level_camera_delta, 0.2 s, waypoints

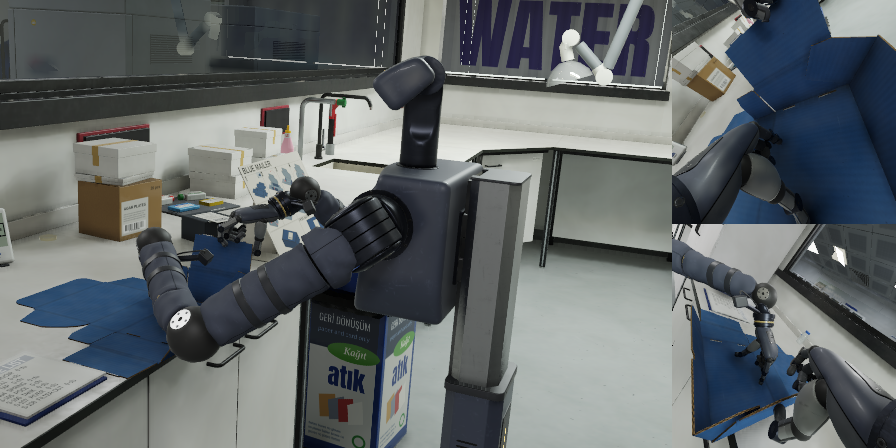R -207 483 1678, -37 91 -16, -84 -40 -36, 28, tips 15 17 107, 16 76 108, 6 44 75, -10 40 66, -21 39 60. L -331 609 1584, -1 100 3, 3 3 -100, 73, tips 15 16 120, 14 -99 125, 6 -44 75, -10 -40 66, -22 -39 60. Base. Camera 622, 1 23 97, 100 -6 0

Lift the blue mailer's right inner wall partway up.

R513512537499501500497t504502498i500500500m500498498r500500500l501500500 L501508498497500499496t500500500i503506501m500500500r500500501l500500500 B500500500
